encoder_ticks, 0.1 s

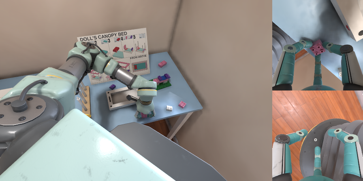R joints -9 14 -50 30 -142 49 95, -93 -237 426, -54 12 -84, 23 97 -1, 60, tips 0 -38 147, 33 19 147, -33 19 147. L joints 66 41 -104 117 -146 87 97, 370 181 801, 0 0 -100, 77 64 0, 32, tips 0 23 145, 22 -11 146, -22 -11 146. Torso joints 433. Base. Head 34 54. Camera 84 41 1459, 49 33 -81, 56 -83 0
1945,2212,1479,2393,431,2610,3123,60,0,-38,147,33,19,147,-33,19,147,2804,2517,864,3376,386,3038,3152,32,0,23,145,22,-11,146,-22,-11,146,433,0,0,2048,2435,2661

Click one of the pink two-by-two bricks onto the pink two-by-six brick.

1945,2212,1480,2393,431,2609,3123,60,0,-38,147,33,19,147,-33,19,147,2827,2524,872,3402,399,3062,3157,17,0,21,145,15,-9,144,-15,-9,144,433,0,0,2048,2435,2661
